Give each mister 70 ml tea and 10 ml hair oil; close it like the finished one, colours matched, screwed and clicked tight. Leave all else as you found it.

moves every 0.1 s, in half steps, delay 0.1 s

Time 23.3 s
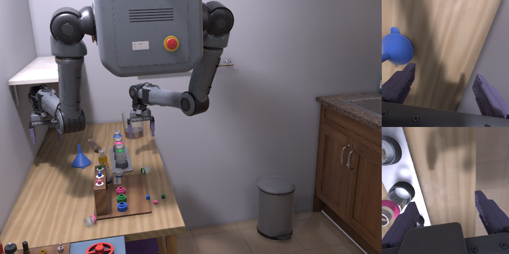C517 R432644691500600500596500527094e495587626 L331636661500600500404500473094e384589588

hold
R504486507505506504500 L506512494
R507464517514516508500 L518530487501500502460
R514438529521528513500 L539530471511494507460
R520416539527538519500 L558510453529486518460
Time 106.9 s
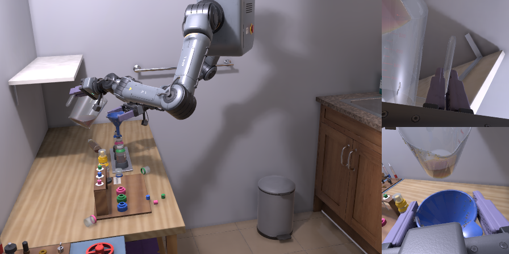C517 R402615684424516437436501577088e512579771 L368580654411523540455434439009e482572570

R478496586 L486514556
R481502573 L489514550
R487502551502500499500 L491510537
R493500525 L496504518
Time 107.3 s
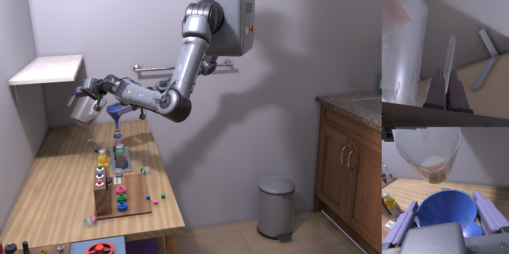C517 R398613701425517436436500577088e512574780 L365584667411523540455434439009e478578581

R497500506
L500498500
R500500500
hold
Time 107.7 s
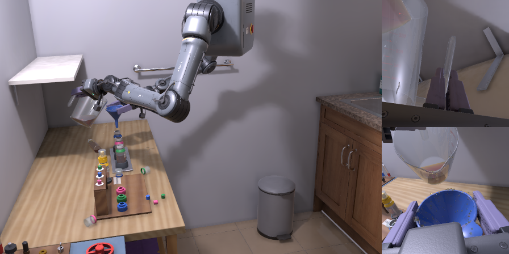C517 R397614704425518437436500576088e512573781 L364584669411523540455434439009e477579584

hold
R500516500498500504500
R503532501
R504544500498500504500
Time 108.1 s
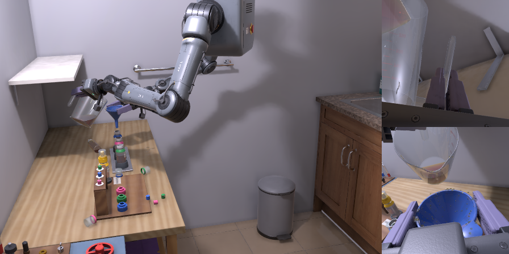C517 R397616705424516436436500577088e512574780 L364584669411523540455434439009e477579584

R500546500
R500542500500502500500
R499534498
R498528501
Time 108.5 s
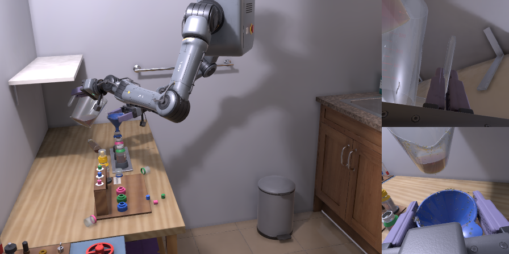C517 R397625705424515437436500577088e512577775 L364584669411523540455434439009e477579584

R498520501
R498512501
hold
hold
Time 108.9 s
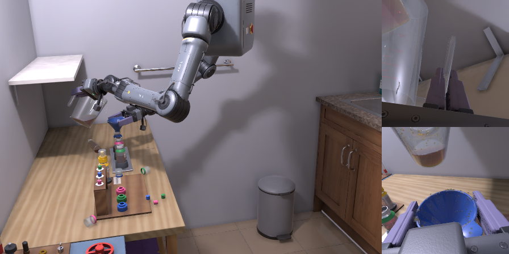C517 R397629704424514437436500577088e511578773 L364584669411523540455434439009e477579584

R503504501
R503504501502500499506
hold
hold
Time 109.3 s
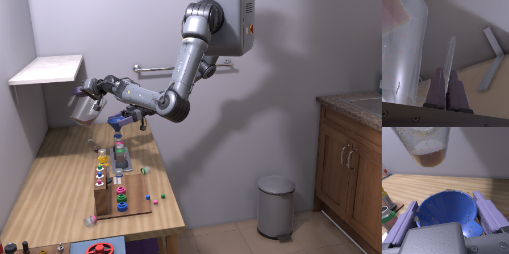C517 R397629704424515437436499577088e511578773 L364584669411523540455434439009e477579584

hold
hold
hold
hold
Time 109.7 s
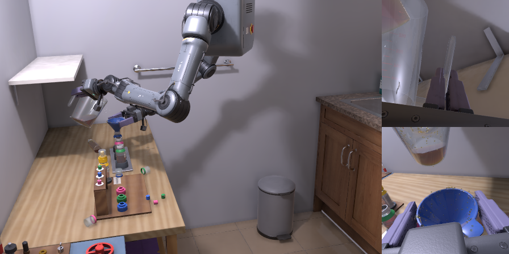C517 R397629705424515437436499577094e511578773 L364584669411523540455434439009e477579584

hold
R502498503 L500500500
R515496514
R532494528 L501500502
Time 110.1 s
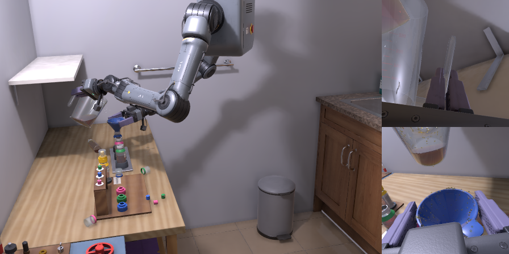C517 R398629705424515437436499577094e513577775 L364584669411523540455434439009e477579584

R548496540 L511502512494500506500
R551504542501500497500 L521504525486500512500
R540538535507498492500e522490527 L530508536482500517500
R525568525512498484500e499492510 L534512540479500519500
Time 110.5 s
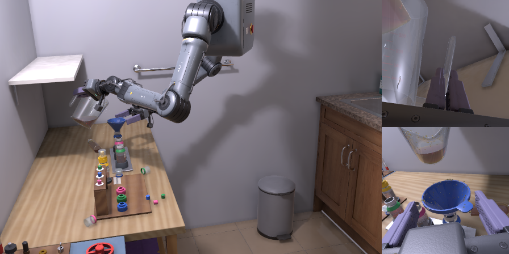C517 R408630713424517437436500577094e521576782 L367585673410520539460427445009e478581587

R513568515513500483500e493498499 L528516533479500516500
R511554507511500487500e493502495 L520520523485500513500
R505530502 L513524515492502509500
R501510502 L509526511494502506500
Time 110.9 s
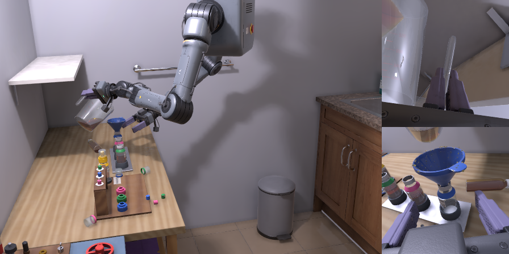C517 R411643716427530439436500577094e519576782 L373589679408515536469416456009e480584592

L503516505
hold
hold
hold
